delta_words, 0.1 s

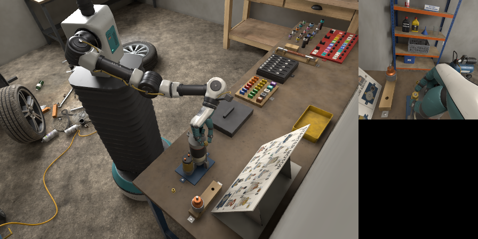R 31 769 582, 13 86 -49, -88 -12 -46, 9, tips 15 29 125, 15 64 126, 6 43 74, -10 40 66, -22 39 59. Base. Camera 970, -7 73 68, 100 10 0

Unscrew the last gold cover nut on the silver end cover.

R near 1 tipaway 0 close 1t500500500i500500499m500500499r500500500l500500500 B500500500
